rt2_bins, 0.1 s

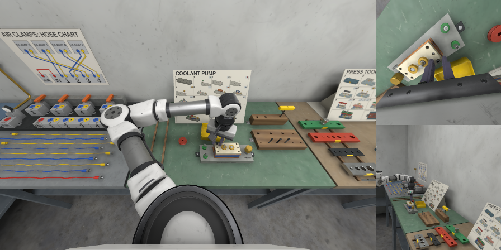R 576 -137 80, -1 0 -100, 40 92 0, 19. Base. Head 0 49. Camera 248 0 576, 66 0 -75, 0 -100 0

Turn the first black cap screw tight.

0 128 128 128 128 128 173 210 128 128 128 128 128
